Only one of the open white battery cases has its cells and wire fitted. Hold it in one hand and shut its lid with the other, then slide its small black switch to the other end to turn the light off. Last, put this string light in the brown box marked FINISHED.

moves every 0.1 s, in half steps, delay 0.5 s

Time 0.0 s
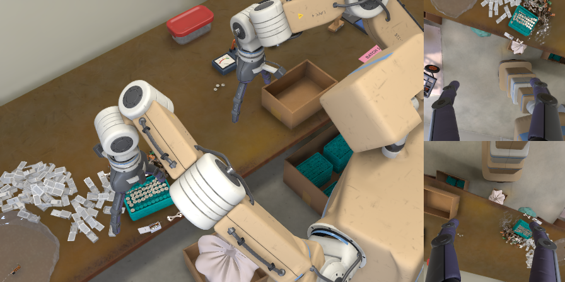C552 R509752482500600500442500418126t500426646i500574647e567681486 L447743404500600500557500582126t500575646i500426647e488678366

R504498500 L504498500
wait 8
R503498499500506500500t500501500i500499500 L504498500503500499500t500499500i500501500
R503498499500538500500t500512500i500488500e496504500 L511500504515498495500t500488500i500512500
R504498500500574500500 L517504510528496489500i500512500
R504498498500590500500t500510499i500489499e495506501 L519506511534494485500t500489500i500511500
R503498499500596500500t500507499i500490499e499502497 L521506512537494485500t500493500i500511500
R504498500500594500500t500506500i500489500e500500496 L520504514536494486500t500494500i500511500
R504498500500596500500t500506500i500488500e498502499 L521504515537496485500t500495500i500511500
R504498500500596500500t500506500i500488500 L521506515535496484500t500494500i500511500
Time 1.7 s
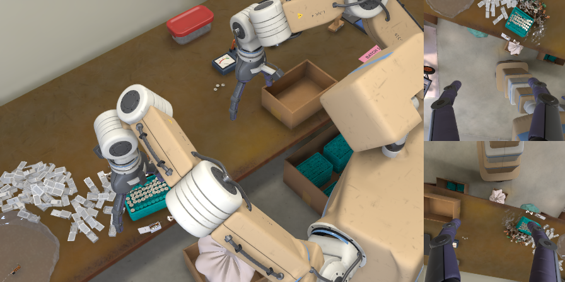C552 R509752482500600500423500436112t500435647i500564647e567681486 L448744405504599510556490582113t500565646i500436647e485679359

R498500499499590502500t500507500i500488500e490512506 L520504514535496484500t500493500i500511496
R475514483494564510500t500508500i500488500 L520506514536494482500t500492499i500511491
R451528464489536522500t500508500i500488500 L521506515536494482500t500492499i500513484
R434536454485522529500t500508500i500488500 L521508515535496484500t500492496i500511487
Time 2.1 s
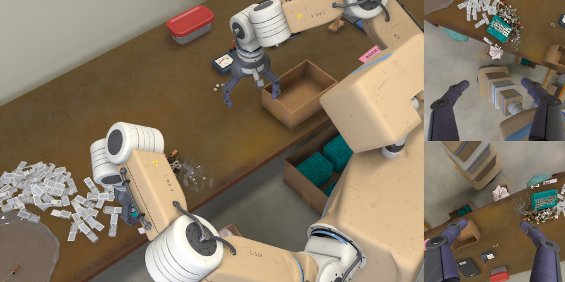C552 R509752482500600500400500508089t500444646i500550647e567681486 L453745409515591538550460577090t500556646i500449647e477689340

R427536450484520530500t500508500i500488500 L520508517535498484500t500492493i500511492
R422540447483520532500t500508500i500488500e462568533 L520508517535498481500t500492491i500509498
R423540445482518531500t500512500i500495500e450594533 L520506514535496481500t500488488i500505500
R424538448479518532500t500512500i500495500e446612528 L521508515535496481500t500490491i500504500
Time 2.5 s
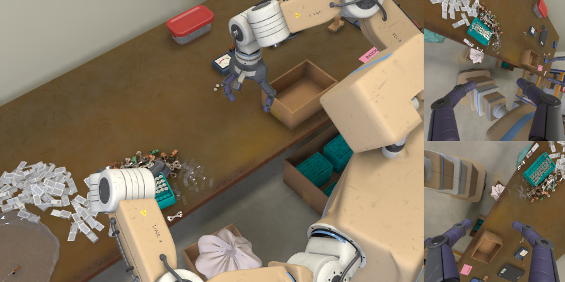C552 R502756477491599496412494547065t500454646i500536647e564685490 L456747413523577560540436566064t500546646i500466635e473702326

R426540449479520532500t500512500i500497500e450620517 L521508515536498482500t500492494
R426540449480520530500t500502500i500495499e460616504 L521508515536498482500t500495498
R426540449478518529500t500511497i500480494e467602492 L521508515535498481500t500495500
R424540448475516530500t500503499i500496499e477592491 L520508517535498481500t500505503i500504499
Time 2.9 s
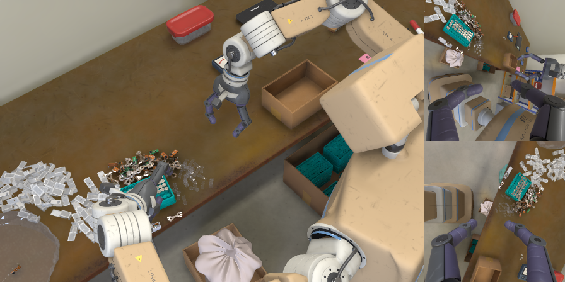C552 R484765465469594486423483561042t500466646i500525647e557698497 L460748416530556577529418548041t500533634i500475631e473716316

R422540447475516530500t500513497i500485495e483594485 L520508517535498481500t500497500i500501500
R424540448475516530500t500500502i500510503e487604476 L520508517535500481500i500499500
R425540446474514529500e490604466 L522508518535500481500i500498500
R429540451475512527500e493590461 L522508518536500482500
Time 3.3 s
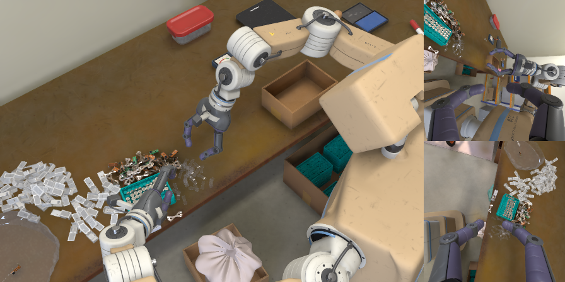C552 R467773454449583478436480574020t500477645i500513644e548721498 L464750420535531589517405527033t500526630i500477631e475727309

R438534456478510524500e496566460 L520506517534500483500
R464518474487508518500t500499500 L514502511522500487500
hold
R503496499
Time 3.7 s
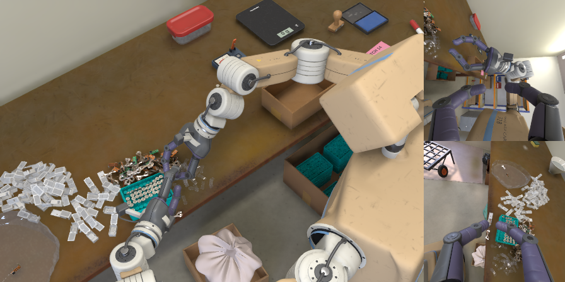C552 R452781445434569472447483583020t500480646i500516645e545740493 L467751423537508593505400506030t500524630i500477630e475734309

hold
R503498499500498500500
hold
L504496500
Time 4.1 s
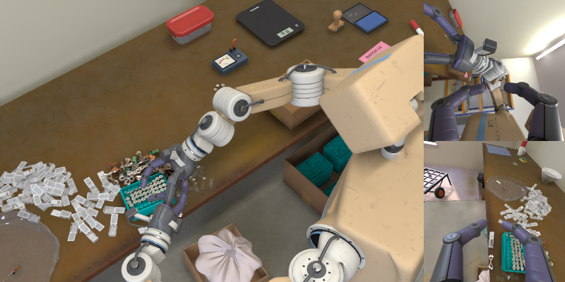C552 R443785439425558469454486588027t500478646i500521647e544749488 L470752426536490593496401491030t500524630i500477630e473738312

L506494501
R504496500
hold
hold
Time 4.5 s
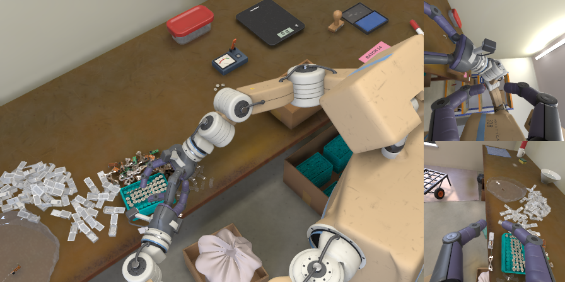C552 R443785439425558469453486587027t500478646i500521647e544749488 L470752426536490593496401490030t500524630i500477630e473738312

R504500500 L503500499
R504508500e498512496 L503510499e500518500
R504522500e498526496 L504522500e501538498
R504536500e497538498 L503536502e501554498
R503544499e497544498 L502544501e500560500
R503554502e497554498 L503554499e500564500
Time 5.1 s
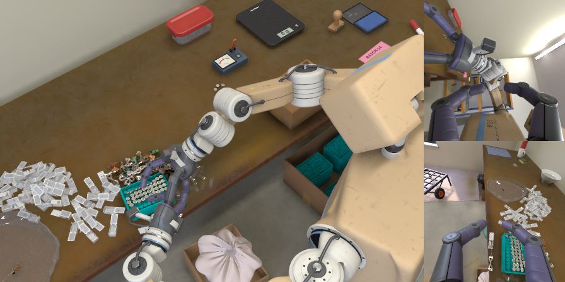C552 R443785439425558469453486587027t500478646i500521647e544749488 L470752426536490593496401490030t500524630i500477630e473738312

R504548500e497550498 L503548499e500560500
R504542500e497544498 L504542500e500552500
R503536499e497540498 L504536500e499546502
R503534499e496538500 L502534501e499546502
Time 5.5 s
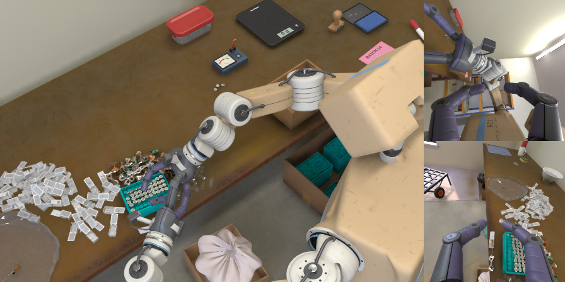C552 R443792439425558469453486587027t500478646i500521647e544757488 L470758426536490593496401491030t500524630i500477630e473748311

R503534499e496540500 L502536501e499548502
R503538502e496542500 L504538500e499548502
R504536500e496540500 L504536500e500546500
R504532500e496538500 L504532500e499544502
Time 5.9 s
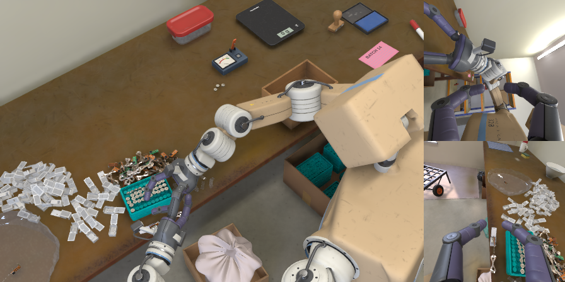C552 R443803439425558469453486587027t500478646i500521647e544767489 L470769426536490593496401491030t500524630i500477630e473759310

R504532500e497544498 L503532499e497544501
R503536502e496552495 L502536501e497546501
R503534499e496550495 L502536501e499546502
R503536499e495546497 L504536500e499548502
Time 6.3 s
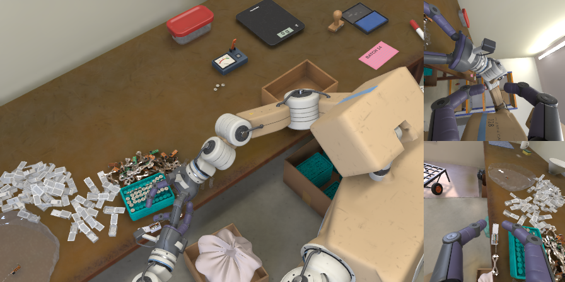C552 R443811439425558469453486587027t500478646i500521647e543776490 L470777426536490593496401491030t500524630i500477630e474769310

R503530499e495540501 L504532500e500548500
R504524500e493536503 L504524500e501546498
R504512500e495522501 L503512499e501534498
hold
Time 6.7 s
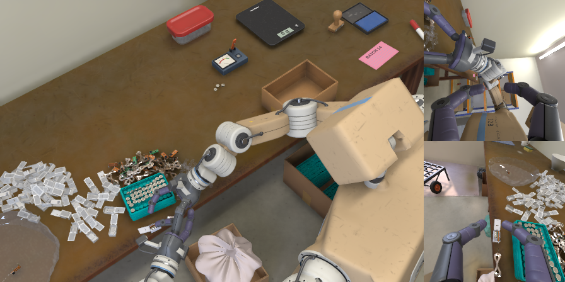C552 R443819439425558469453486587027t500478646i500521647e543787490 L470785426536490593496401491030t500524630i500477630e474778310

R503494499
hold
hold
hold
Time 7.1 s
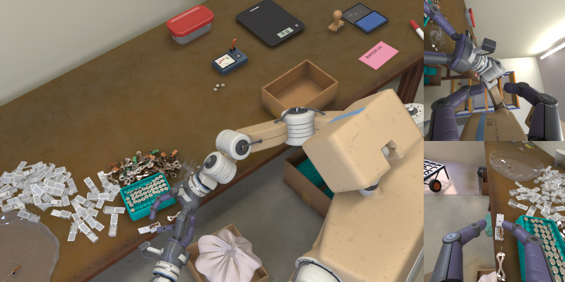C552 R443826439425558469453486587027t500478646i500521647e542794491 L470792426536490593496401491030t500524630i500477630e474786309

R489516510499502497500
R478532517499504495500
R482538515499504495500
R490534508499502497500
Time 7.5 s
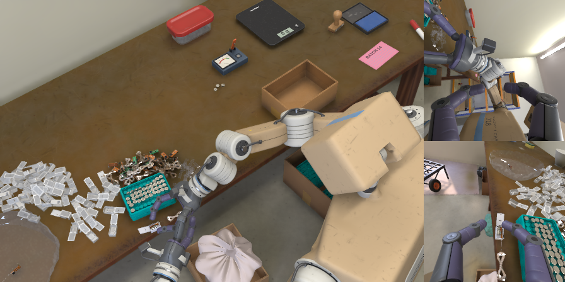C552 R443825439425558469453486587027t500478646i500521647e542794491 L470792425536490593496401491030t500524630i500477630e474786309

R500528504
R502520501500500500500
R507512497498500499500
R506502494497500498500
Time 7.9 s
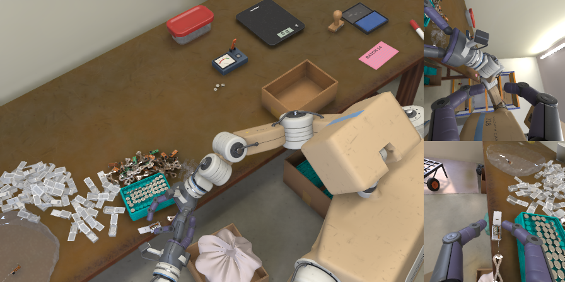C552 R439831441426560470454488588027t500478646i500521647e541794488 L470792425536490593496401491030t500524630i500477630e474786309

R507496497495500497500
R505494499495500497500t500505500i500495500
R504496500
R503498499t500505500i500495500
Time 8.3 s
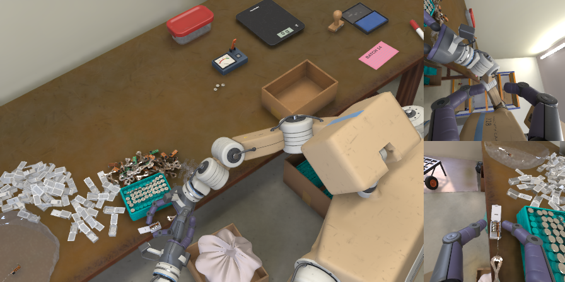C552 R439836441427561470454489588027t500478646i500521647e541795486 L470792426536490593496401491030t500524630i500477630e474786309

R503500499t500505500i500495500
R504500500t500505500i500495500
Rt500506498i500491497
Rt500516492i500474487
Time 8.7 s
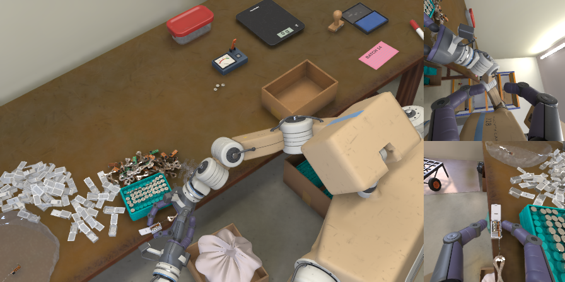C552 R439836441428561468454493589021t500481646i500519647e541795486 L470792426536490593496401491030t500524630i500477630e474786309

Rt500526485i500461476
Rt500529483i500459473
R504494500i500459473
R505482499
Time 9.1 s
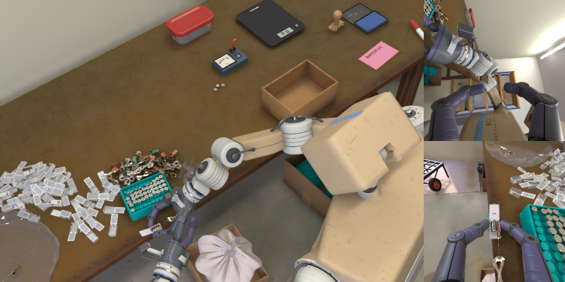C552 R439836441428561468454493588016t500484647i500516647e541795486 L470792425536490593496401491030t500524630i500477630e474786309

R507464497
R512448500496494502500
R519436504492486505500
R532430517488478509500e512486554
